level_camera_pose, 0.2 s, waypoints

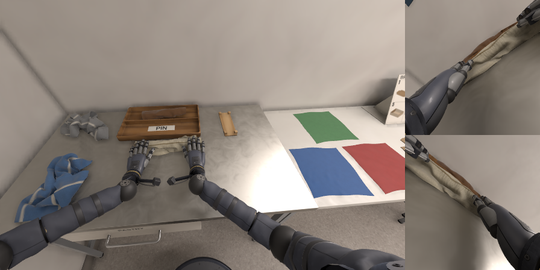R -49 646 458, -5 85 53, -8 -53 84, 31, tips 55 104 74, 27 146 94, 4 154 101, -18 145 97, -40 123 85. L -273 644 438, -5 85 52, 8 53 -85, 31, tips 57 -103 75, 27 -145 95, 4 -154 101, -18 -147 95, -40 -122 86. Base. Head -6 46. Camera 1482, 0 72 70, 100 0 0
R488662365495585553492447584031t500500500i500500500m500500500r500500500l500500500 L432661359495585552508553415031t500500500i500500500m500500500r500500500l500500500 B500500500 E500500

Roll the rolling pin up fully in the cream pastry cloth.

R488663363495585552492448585028i500495506m500499501r501499502 L432662357496586551508551415028t499499500i500505506m500501501r500504504 E500501
